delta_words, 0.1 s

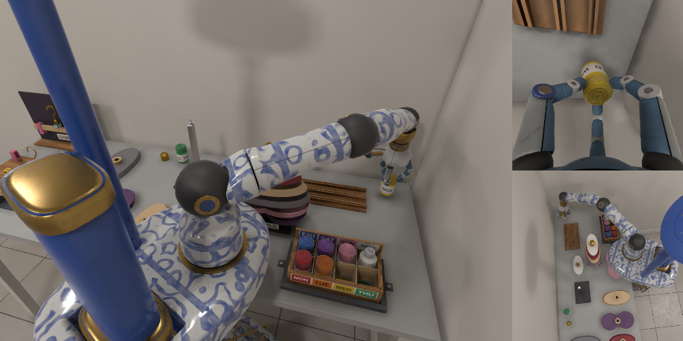R 461 657 835, 13 98 16, 62 -21 76, 40, tips 0 -28 146, 25 15 146, -24 13 146. Base. Camera 740, -1 60 80, 100 2 0

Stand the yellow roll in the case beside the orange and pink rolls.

R left 5 up 41 near 5 ccw 1 close 15t500515495i481489492m519490492 B500500500
